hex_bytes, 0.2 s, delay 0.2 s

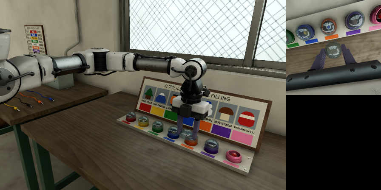R 160 334 568, 0 100 0, 80 0 -59, 44. Base. Camera 416, 1 33 94, 100 -2 0

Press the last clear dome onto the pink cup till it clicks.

8C6A2C80E800800800A00800800800
